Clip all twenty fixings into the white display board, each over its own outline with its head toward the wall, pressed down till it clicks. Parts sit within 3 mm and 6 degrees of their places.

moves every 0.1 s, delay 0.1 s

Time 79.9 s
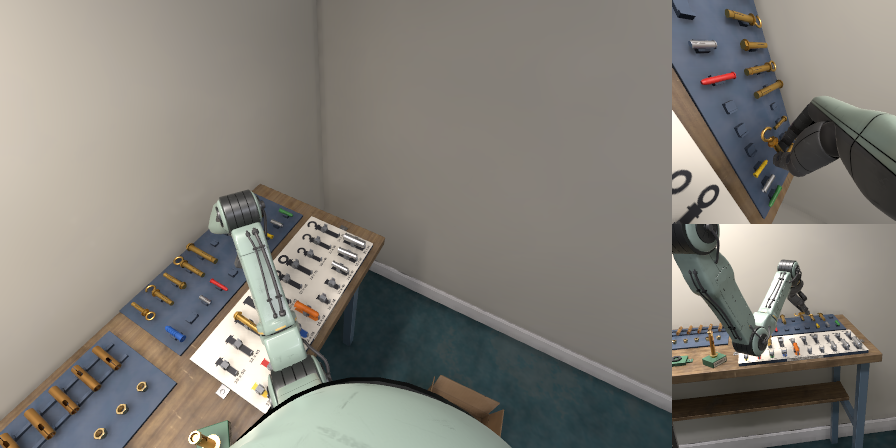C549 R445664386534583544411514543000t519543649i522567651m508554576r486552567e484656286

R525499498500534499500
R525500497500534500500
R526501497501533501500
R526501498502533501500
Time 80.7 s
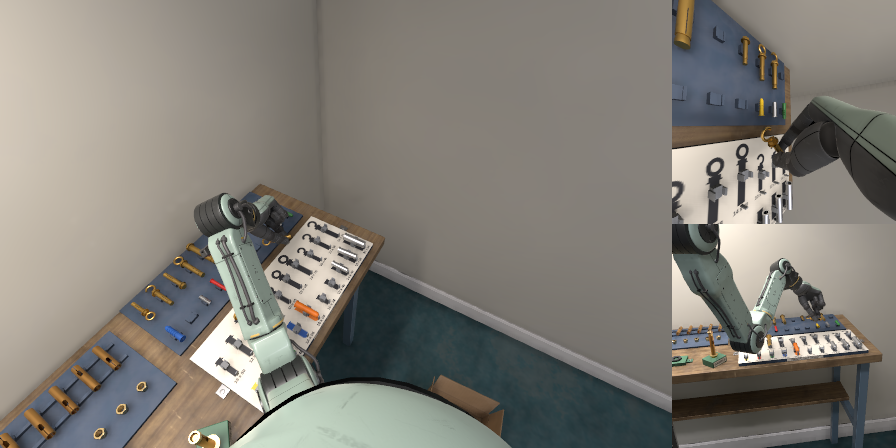C549 R470665382553585499490508599000t519543649i522567651m508554576r486552567e481654287

R528506497505533499500
R526508498505531498500
R524511498505528498500
R519513498504522498500
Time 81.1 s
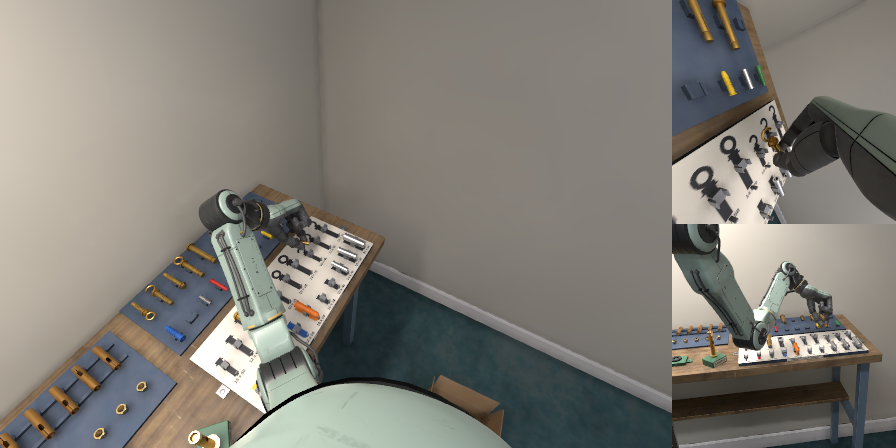C549 R481668380549585481537499593000t519543649i522567651m508554576r486552567e480652291

R512513498502514498500
R507510499501508498500t502511496i502490496
Rt502509497i502491497
R500501500t502506498i501495498
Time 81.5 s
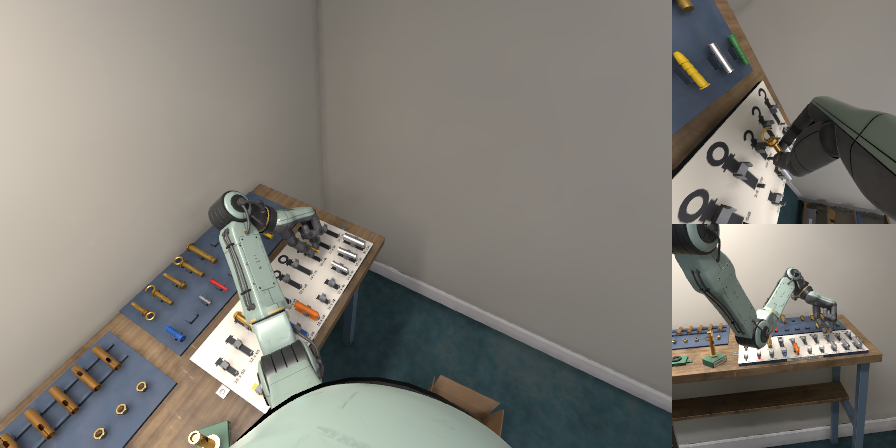C549 R486673379546585475555495584000t520543649i522567650m508554576r486552567e481651292

Rm500500501r500499501
Rt501506498m500500502r500499502
hold
hold
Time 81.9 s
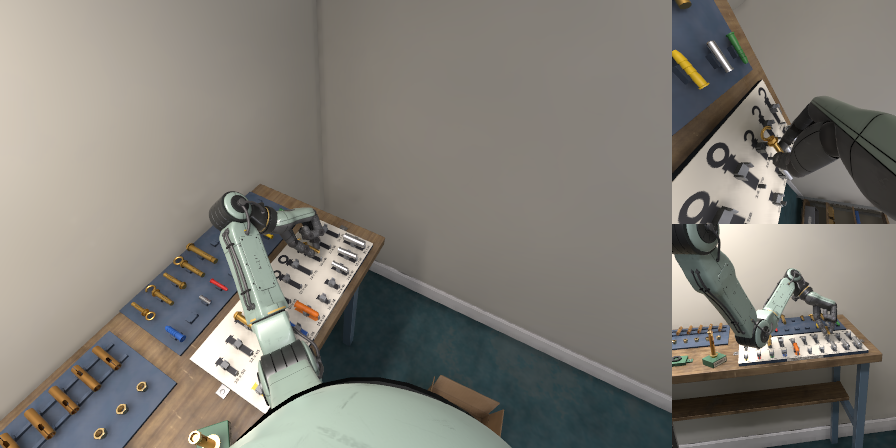C549 R486673379547585475554495584000t520543648i522567650m508554577r486551569e481651292

R500504500
R500510499
R500513499
R500511500
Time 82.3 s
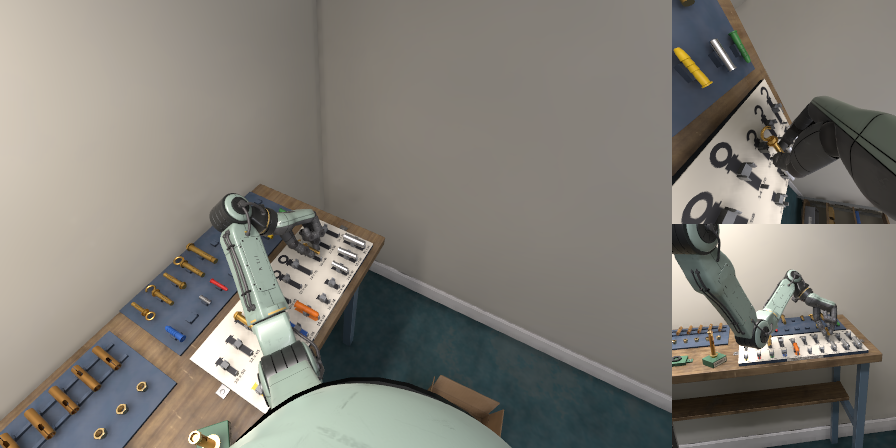C549 R486676379547585475554495584000t520543648i522567650m508554578r486551569e481652291

R500507500
R501503500i500495499m500499501
R501501499t500503499i500498499
Rt500499500i500499500m500501500
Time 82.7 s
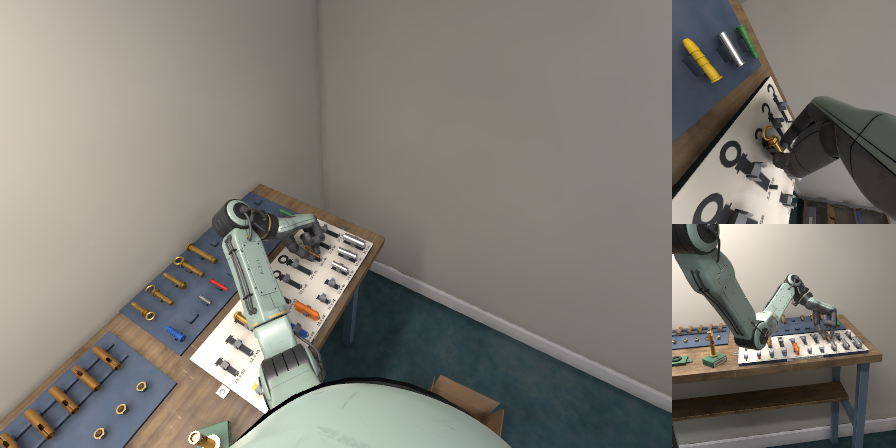C549 R486678379547585475554495584000t520543648i522568651m508553578r486551569e481653291

Ri501500500m500501499
Rt500499500i500501500
Rt500499500
Rt500498500i499502500
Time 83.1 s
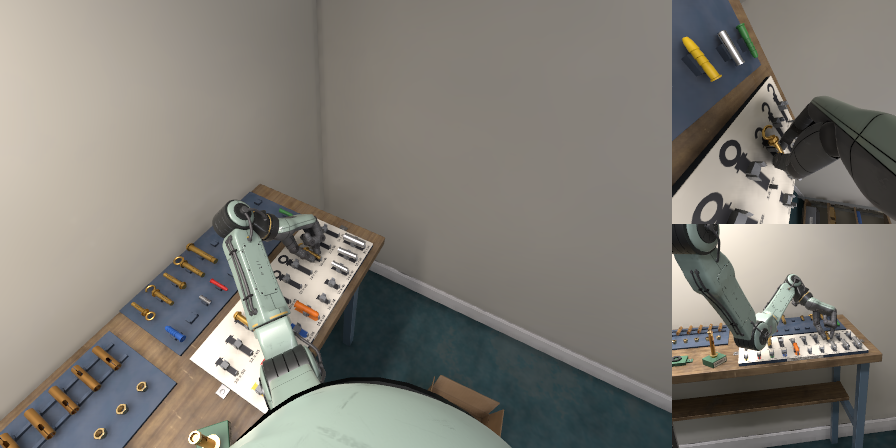C549 R486678378547585475554495584001t520541648i522569651m508554578r486551569e482653290

Rt500497500i500503500
hold
Rt500499500i500503500m500498504r500498504
Rm500499504r501498507
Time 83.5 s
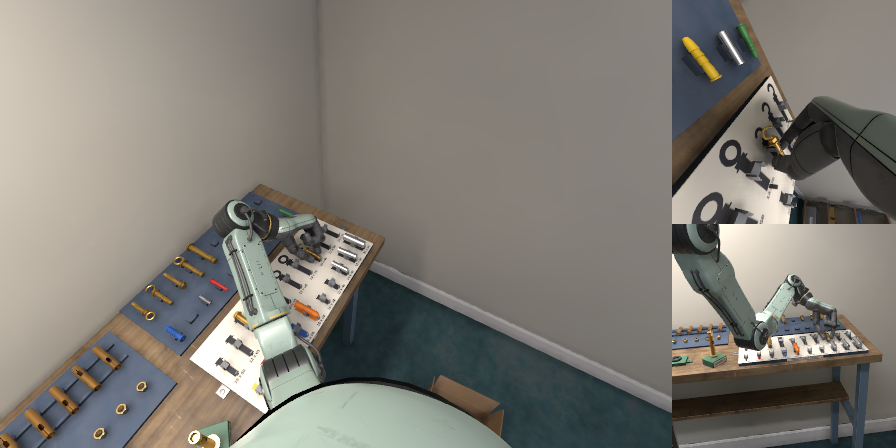C549 R486678378547585475554495584005t520539648i522572651m508554578r486551569e482653291

Rm500497506r501498508
Rm500498505r500499506
Rm500499505
hold
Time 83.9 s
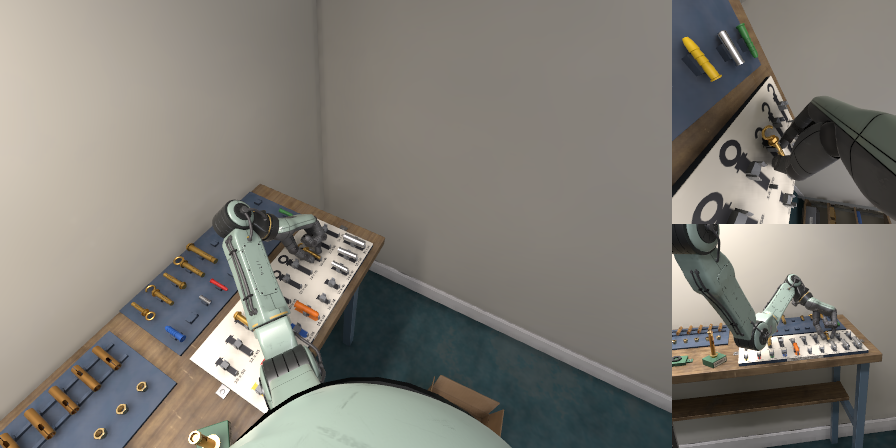C549 R486678378547585475554495584004t520539648i522573651m508551585r486548578e482653290

Rm500501502r500500501
R500500501498499502500m500501502
R501499501494498504500
R502499502490498506500m500501502
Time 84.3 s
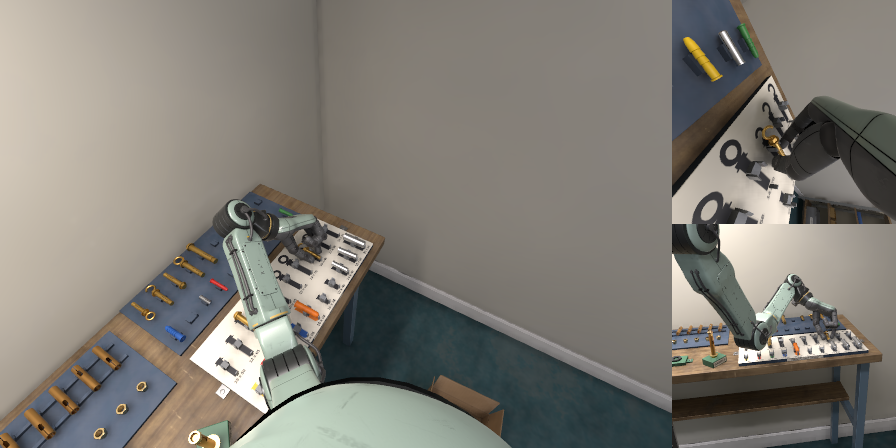C549 R486678379545585473554498584005t520539648i522573651m508552588r486548580e482652292

R502499503488498507500
R501500502488499507500
R501500502490499506500i500498499
R501499501494499504500t500503500i500495499
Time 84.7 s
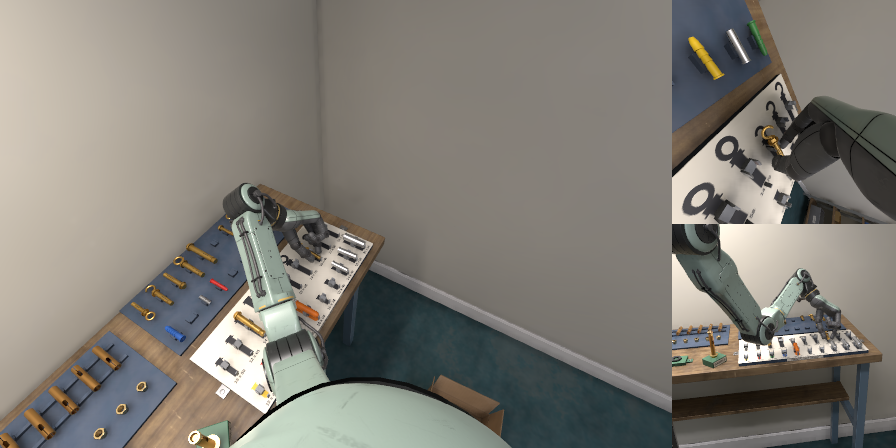C549 R487678379538583460551518584005t520539648i522573651m508552590r486548580e483648299

Rt500504500i500495500
Rt500504500
R500500500500500500500t500504500i501496500
Rt500504500i500500499
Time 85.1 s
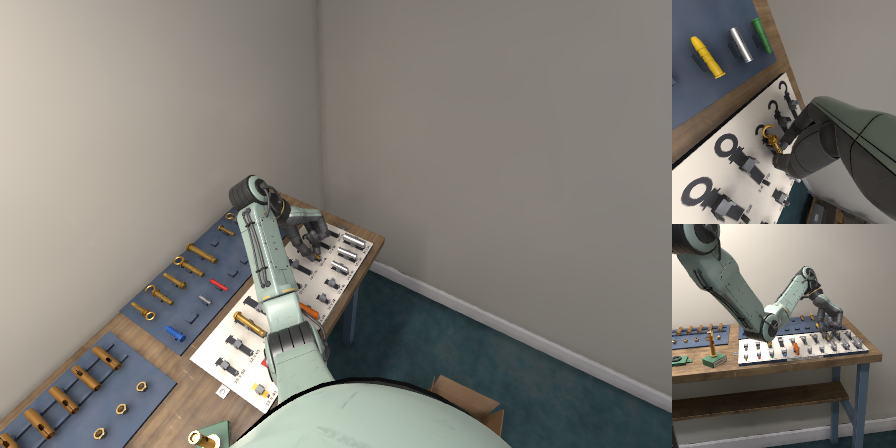C549 R487678379536583457550522584000t520542649i521569651m508552590r486548580e483647300

Rt500502499i501496499
Rt500506497i501491497m500500497r500500498
Rt501510496i502486495m500499496r500500496
Rt501511496
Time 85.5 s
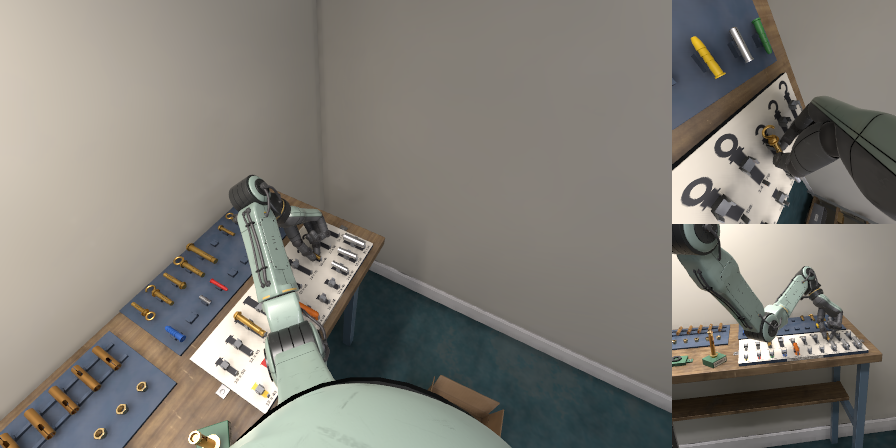C549 R487678379536583457550522584000t520543648i522568650m508553588r486548578e483647300

Rt501511497i502488496m500500496r500500496
Rm500500496r500500497
Rm500500496r500500497
R500499500501500500500m500500496r500501497
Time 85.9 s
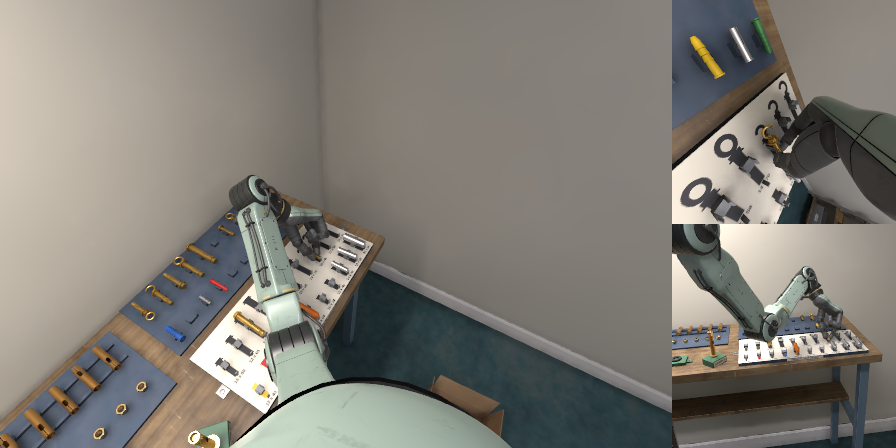C549 R487678379536583457550522584000t520544648i522567650m508552583r486548574e483647300

R499498499504500498500
R499498498509500495500m500500496r500501497
R498498496515500491500
R497498495519500489500m500501497r500501497
